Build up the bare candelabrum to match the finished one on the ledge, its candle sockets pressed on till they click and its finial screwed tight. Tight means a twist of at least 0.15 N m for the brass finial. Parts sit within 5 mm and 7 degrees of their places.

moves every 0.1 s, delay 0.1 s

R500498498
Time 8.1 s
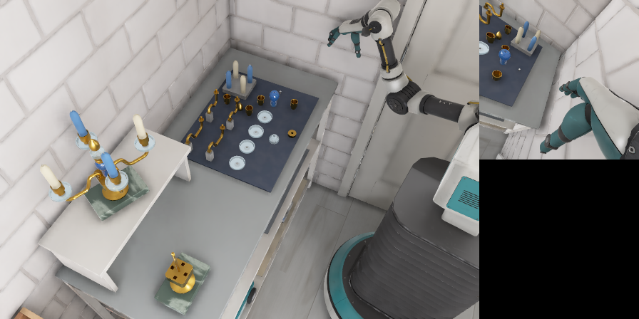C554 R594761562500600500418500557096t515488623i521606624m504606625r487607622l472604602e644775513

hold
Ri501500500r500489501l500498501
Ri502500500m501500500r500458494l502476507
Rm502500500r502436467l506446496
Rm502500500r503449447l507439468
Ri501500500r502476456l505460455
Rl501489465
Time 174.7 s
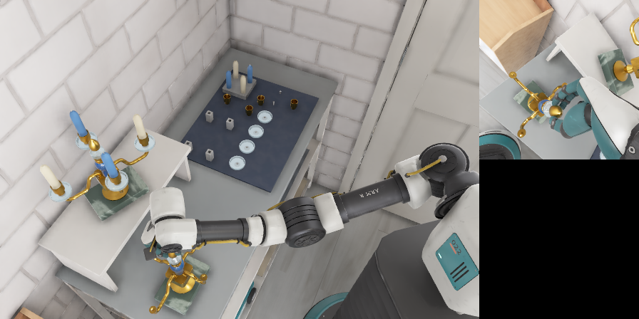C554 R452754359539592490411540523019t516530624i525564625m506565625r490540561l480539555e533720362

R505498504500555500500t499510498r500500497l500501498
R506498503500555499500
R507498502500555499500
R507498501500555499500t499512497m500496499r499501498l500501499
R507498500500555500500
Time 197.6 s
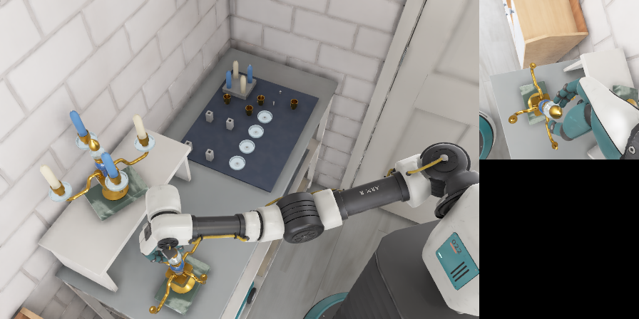C554 R452755359539591513414541469033t515523624i523571626m506571626r490540566l479539560e531715363

R505498496500446501500
R505498497499449501500
R504497498499467500500
hold
R503498500500498500500
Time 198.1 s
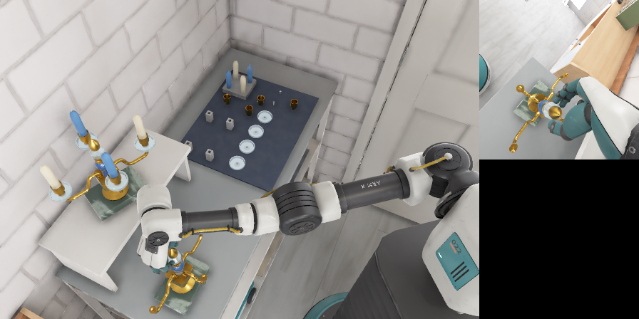C554 R452755358515591538468541414033t515523624i523571626m506571626r490540566l479539560e528704362

hold
hold
R503499499501501501500t500505500i500494500m500494500
R502499499501502501500
Rt500505500i500494500m500494500
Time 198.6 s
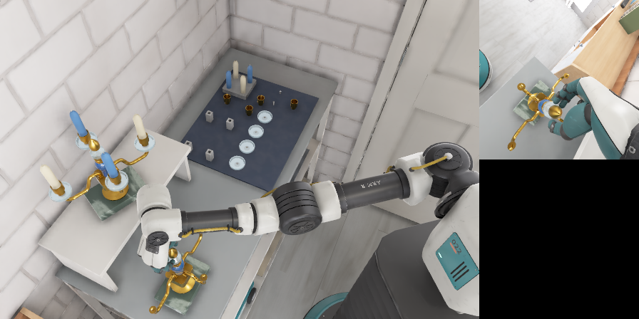C554 R452755358514591538469541414028t515525624i523568626m506568626r490540566l479539560e529704362

R502497499500505501500t500504500i500494500m500494500
R501498500500522500500t500499500i500496500m500494500
R500499501500540500500t500502499i500497499m500498499
R500498503500550500500t502508498i500497498m500497498r500500499l500500499
R501499504500554500500t502514497i499496498m500495497r500500497l501500497
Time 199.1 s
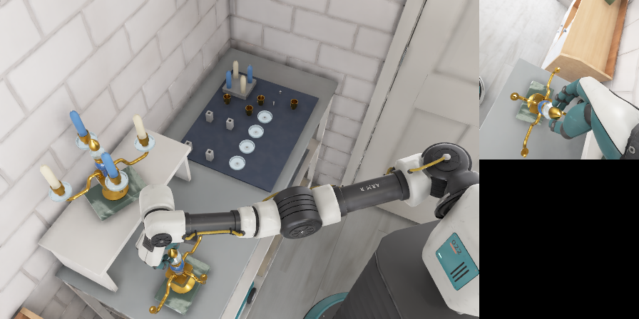C554 R452755358528591530438541433022t514526624i524563626m506563626r490540566l479539560e530709363

R501498504500555500500t503515496i499495498m500493497
R501498503500556500500t502512497i499494499r500500497
R502499503500555500500i499493498r500500497l501500497
R503498503501555500500m499492497
R503499502501554500500r500500497
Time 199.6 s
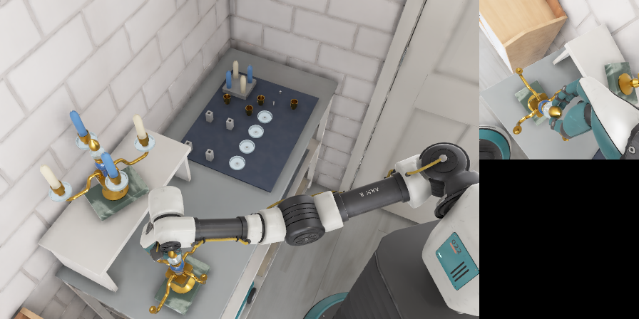C554 R452755359539592492410540517019t515529624i524563625m507564626r490540562l480539556e532719362

R504498502500554500500r500500497l500500498
R505498502499555500500
R505498501500555500500m500493497r500501497l500501498
R506498500500554499500
R506498500500555500500
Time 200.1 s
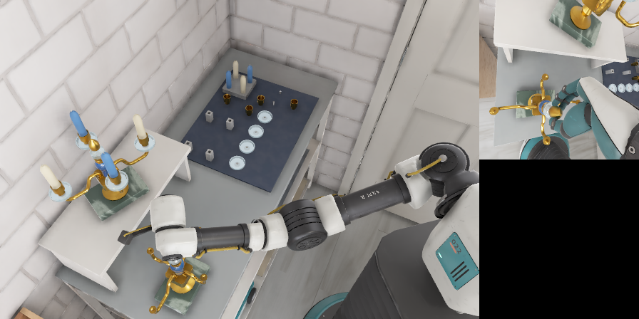C554 R452755359515592463465540584019t515529624i524563625m506563625r491541558l479539552e533719360

R506498499500555500500t501512497r499501499l500501499
R506498498500552500500
R504498498499533500500
Rr500501499l500501500
hold
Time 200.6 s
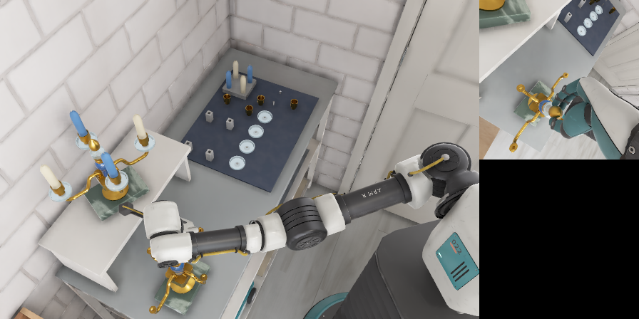C554 R453755359484591463535541584019t515529624i524563625m506563625r490542557l479541551e532713358

R502498499500500500500
hold
Rt501509498i499496499m500495498
Rt500503500i500498500m500498500
R501499499500499500500t500499500i500501500m500501500
R501499499500498500500t500497500i500503500m500503500
R501499499500495500500t500495500i500505500m500505500
R500499500500478500500t500495500i500507500m500506500r500499502l500499502
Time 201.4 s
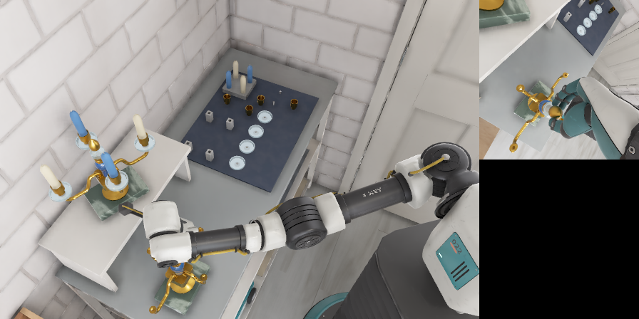C554 R453755359485591463534540585023t515527624i524565625m506565625r490542556l478541551e532713358

R498498500500460500500t500498500r500498506l500498505
R498498500500450500500i500502500m500502500r500500505l500499504
R498497499500446500500r500499503
R499498498500445500500r500500502l500500502
R498498497500446501500r500500502
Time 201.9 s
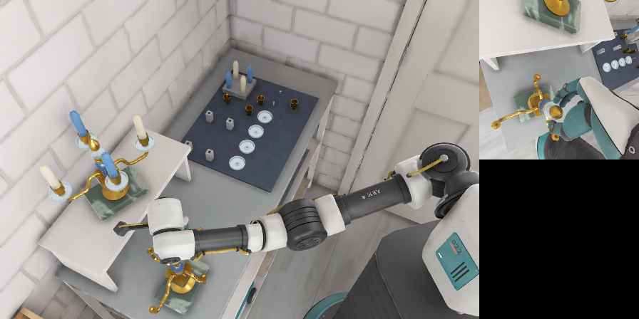C554 R452755359513591461472541587032t515523624i524571625m506571625r490541562l478540556e533718359

R499499497500446501500r500500502
R499498496501446500500r500500502l501500502
R500498495501445500500r500500502
R501497495500445501500r500500502
R502498496500445500500l500500501
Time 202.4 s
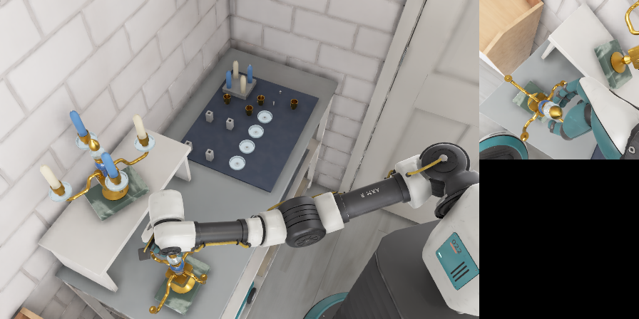C554 R452755359540591490412541524032t515523624i524570625m506571625r490541565l479540558e533718361

R502498496500445500500r500499501l500499501
R503498495500445500500
R504498496500445500500
R505497496500445501500
R506498497500449501500
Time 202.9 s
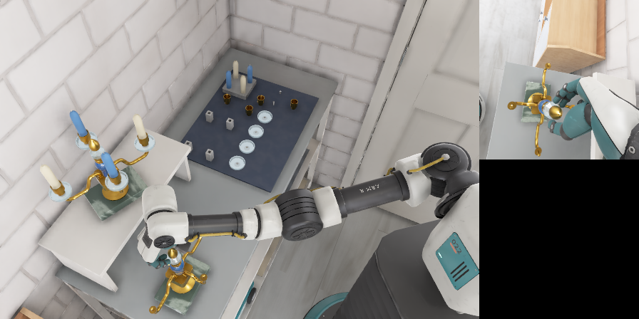C554 R452755358531591528432541439032t515523624i524570625m506571625r490540566l479539560e530711363

R505498498500468500500
R503498499500488500500
hold
hold
R502498500499501500500t500505500i499495500m500495500
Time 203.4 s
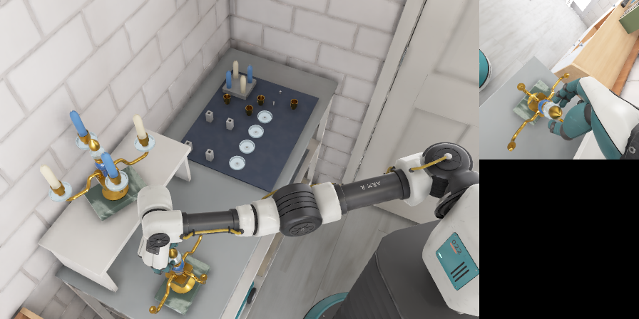C554 R452755358513591539469541414032t515523624i524570625m506571625r490540566l479539560e529706362

R502498500
R502498500500502500500t500505500i500494500m500494500
R502498500500506500500t500504500i500494500m500494500
R501498500500522500500t500499500i500499500m500494500
R500498501500540499500t500503499i500498499m500499499
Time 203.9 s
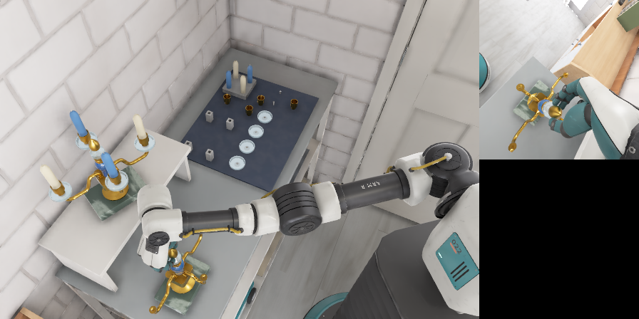C554 R452755358515591537465540415022t515527625i524565626m506565626r490540566l479539560e529706363

R499498503500550499500t502508498i499497499m500497498r500500498l500501499
R500498504500553500500t502514496i499494498m500495497r500500497l501500497
R501498503501555500500t502510498i499496499m500496498
R501498503501555500500i499495499r500500497l501501497
R502498503500554500500i499494499m500495499r500500497l501500497
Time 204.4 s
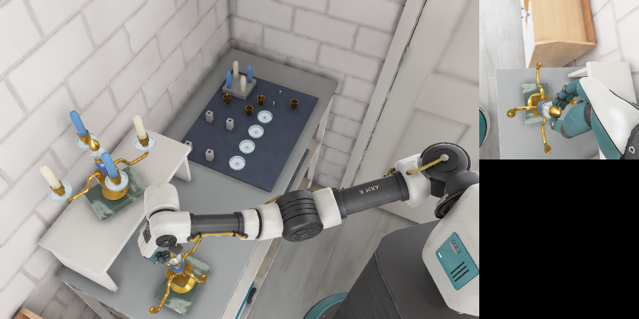C554 R452755359539591512413541472020t515529624i524564625m506564625r490540564l479539557e531715363

R502498503500555500500t502510498r500500497
R503499503500554499500i499494498r500500497l500500498
R504499502501554499500t502511497r500500497l500500498
R505498501501555499500t502512497m500496498
R505498501500555500500t502513496i499494498r500501498l500501498
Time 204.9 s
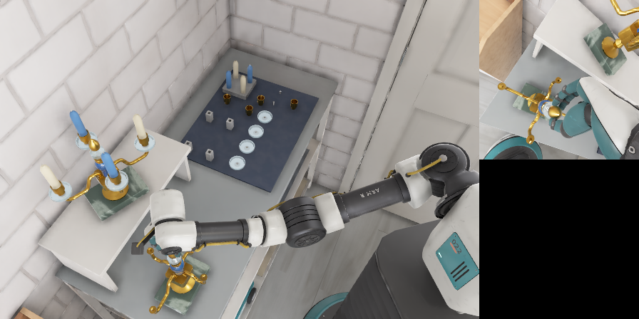C554 R452755360532591474429541557020t515528625i524563625m506563625r491540559l479539554e533719361

R505498500500554500500m500495498
R505498500500555500500
R505498499500555499500r499501499l500501499
R505498499500550499500
R503498499500533500500
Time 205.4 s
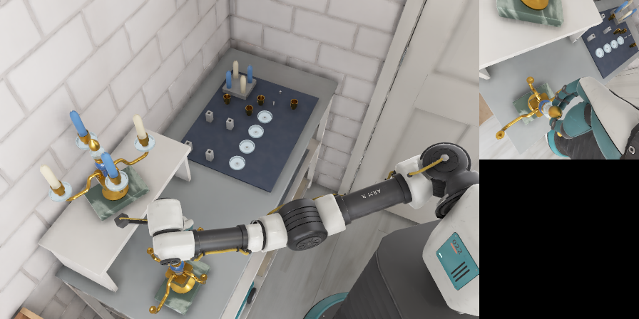C554 R453755360495591459510541591020t514528624i524563625m507564625r490541557l479541552e532715358

Rr500502499
hold
hold
Rt502507498i499497499m500497499
R501498499t500501500i500501500m500499500r500499500
R501498499499498500500t500498500i500502500m500502500
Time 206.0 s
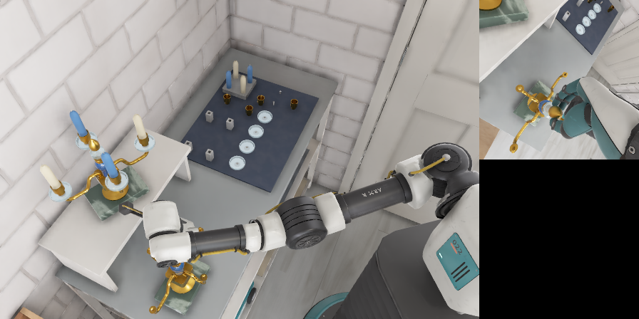C554 R453755359484591463536540584020t514528624i524563625m506564625r490543556l478541551e531712358

R501498499499494500500t500496500i500504500m500505500
R499498500500478500500t500496500i500504500m500505500
R498499499500460501500
R498498499500449501500t501499500i500503500m500502500r500499502l500500503
R498498499500446500500r500499506l500499503
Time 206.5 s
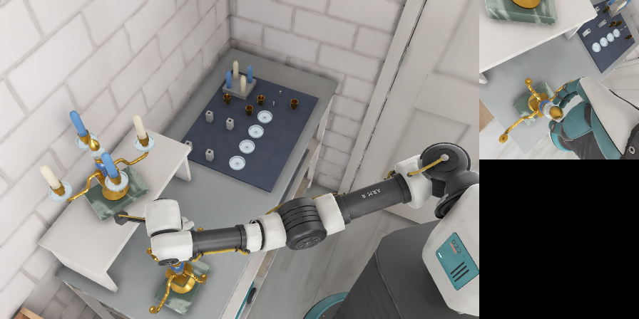C554 R452755359500591459500541591030t513523624i524568625m506569625r490542556l478541551e532715358

R498498498500445500500m500501500r500499505l501498506
R498498497500446500500t501500500l500499503
R499498496500446501500r500500502l500500503
R500498496500446501500r500500502l500500502
R501499496500445501500
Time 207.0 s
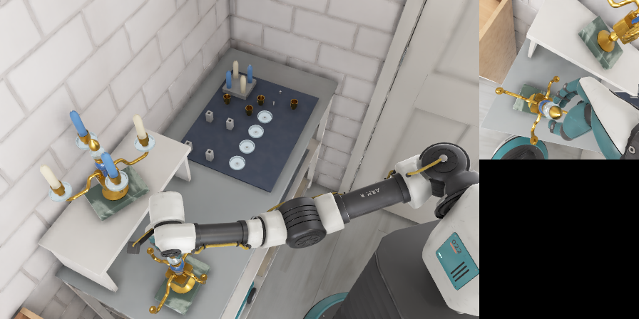C554 R452755359532591474429541557031t515524624i524570625m506570625r490541562l478540556e533719361

R501498495500446500500r500500502l500500502
R501498495500446500500r500500502
R502498495500445501500r500500502
R503498496500446501500l501499501
R504498496500446500500
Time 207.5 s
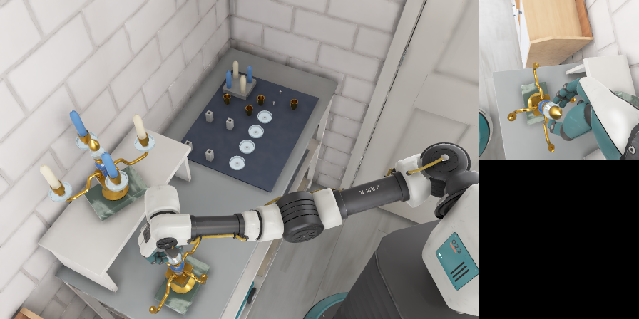C554 R452755359539591513414541471031t515524624i524570625m506570625r490540565l478540559e531715363

R505497497500445500500
R506498497499449501500
R504498498499468501500
hold
R503498500500498500500
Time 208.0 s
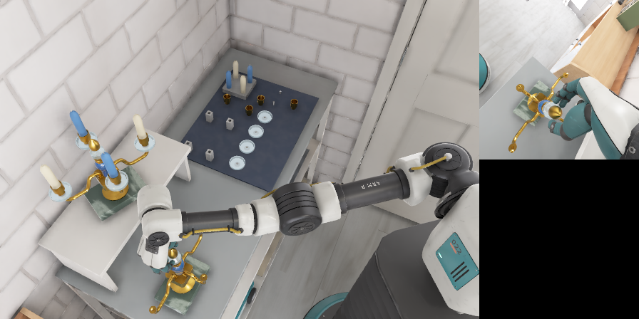C554 R452755358515591538466540415031t515524624i524570625m506570625r490540566l479539560e529705363

hold
hold
R502497499501501500500t500504500i500496500m500495500
R502497498501502500500
Rt500504500i500496500m500495500
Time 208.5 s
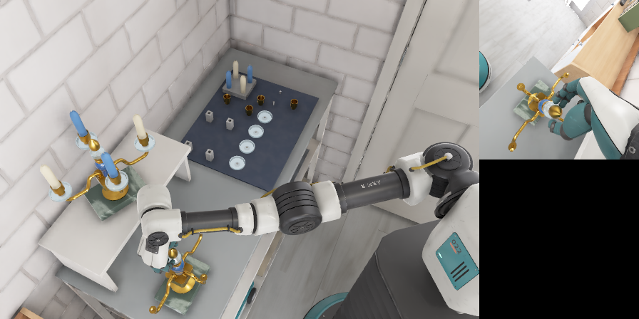C554 R452755358515591538467541415027t515525624i524568625m506568625r490540566l479539560e529704363

R502498499500505500500t500504500i500496500m500495500
R501498500500522500500t500499500i500496500m500495500
R500498502500540500500i500496500m500499500
R500499502500551500500t501504499i499500500m500499499
R500498504501554500500t501509498i499498499m500497498r500500499l500501498
